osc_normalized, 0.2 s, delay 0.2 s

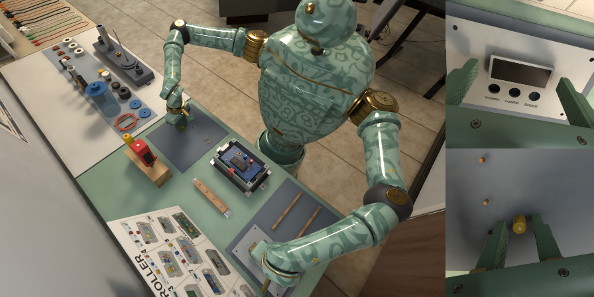R 478 -314 884, 0 0 -100, 97 26 0, 31. L 641 286 903, 0 0 -100, 1 -100 0, 96. Base. Camera 739 198 1616, -36 -35 -86, -70 72 0

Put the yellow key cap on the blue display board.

[0.003, 0.000, 0.002, 0.000, 0.000, 0.000, 1.00, 0.000, 0.000, 0.000, 0.000, 0.000, 0.000, -0.74, 0.000, 0.000, 0.000]
